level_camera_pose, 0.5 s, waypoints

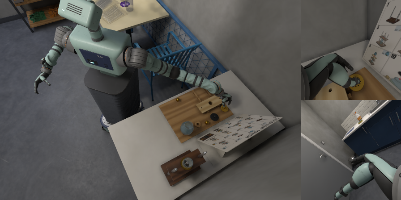R -680 917 574, 49 10 -87, -85 27 -44, 81, tips 13 -10 103, 18 89 104, 3 90 105. L 582 1039 532, 22 82 -52, -92 1 -39, 15, tips 12 -20 105, 13 -59 105, 6 -37 62. Base. Camera 1115, 2 88 48, 100 -3 0
R330729394549510413415527456081t500500500i500500500m500500500 L645760383522582448408501461015t500500500i500500500m500500500 B500500500

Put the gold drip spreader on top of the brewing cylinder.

R330729394548510413415528456081 L647763384524582448409500458016t500501500
